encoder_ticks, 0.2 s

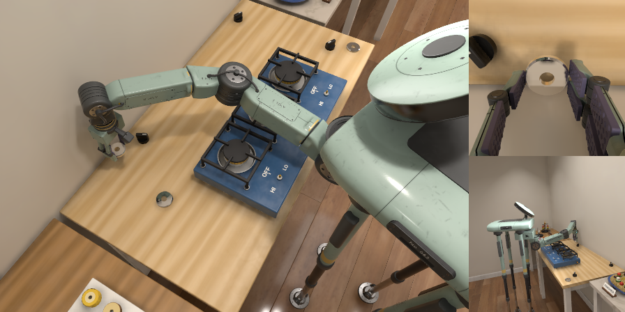R joints -10 102 -84 62 -87 97 -127, 726 433 65, 10 3 -99, -34 94 0, 50. Torso joints 604. Base. Camera 61 519 983, 38 -32 -87, -65 -76 0
1934,3205,1091,2755,1054,3151,599,50,604,0,0,2048

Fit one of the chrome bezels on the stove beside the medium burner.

1937,3208,1093,2762,1055,3152,603,45,604,-22,-10,2048
